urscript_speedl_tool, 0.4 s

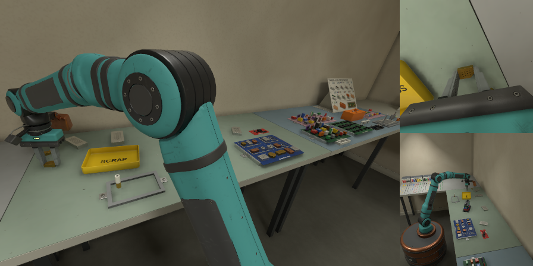R -508 419 538, 0 100 0, -99 0 -15, 34. Base. Camera 436, 4 44 90, 100 -8 0

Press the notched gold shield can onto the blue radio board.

speedl(in_tool([-0.002, -0.014, -0.057, -0.02, 0.00, 0.02]), a=5)
rq_move(255)
set_base([0.000, 0.000, 0.000])
